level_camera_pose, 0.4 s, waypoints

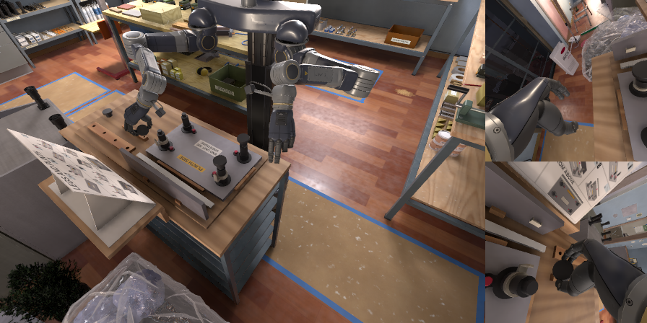R -449 629 757, -13 95 30, -85 5 -52, 41, tips 15 17 124, 24 74 125, 6 74 125, -10 43 56, -22 42 51. L 82 546 530, 0 100 0, 12 0 99, 59, tips 15 -10 124, 24 -83 126, 6 -84 125, -10 -41 66, -21 -39 59. Base. Camera 1605, -3 75 67, 100 4 0
R388657439487595530415505448041t500500500i500500500m500500500r500500500l500500500 L520636382500600500512500599059t500500500i500500500m500500500r500500500l500500500 B500500500

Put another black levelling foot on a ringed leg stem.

R393650438497600508425503434027t501515497i499491498m501494498l501499500 L521637382500600500513500599059r500501500l500501500
